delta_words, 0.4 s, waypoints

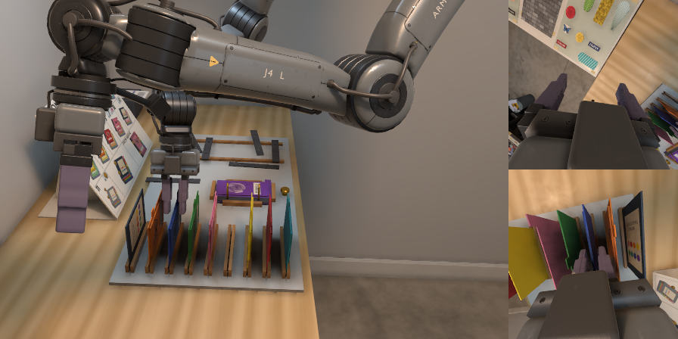R -147 563 853, 0 94 -34, -100 0 2, 22. L -201 319 472, -11 93 -36, -30 31 90, 94. Base. Camera 1496, 2 48 88, 100 -4 0

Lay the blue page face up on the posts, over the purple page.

R up 2 away 1 close 22 B500500500
